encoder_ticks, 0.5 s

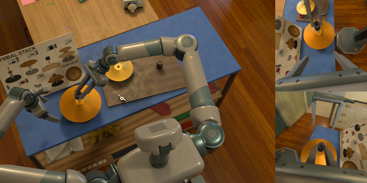R joints 92 20 -94 97 -66 45 -32, 566 151 175, -11 71 -70, 99 16 0, 29. L joints 122 63 -122 114 114 -65 142, 540 305 172, 6 -33 -94, -99 -17 0, 111. Torso joints 624. Base. Camera -245 254 1719, 41 -21 -89, -41 -91 2
3099,2273,984,3152,1296,2564,1684,29,3436,2762,656,3343,3340,1306,3666,111,624,0,0,2048

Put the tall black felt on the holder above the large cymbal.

3064,2271,956,3149,1272,2531,1666,27,3436,2762,655,3344,3339,1306,3666,111,625,0,0,2048
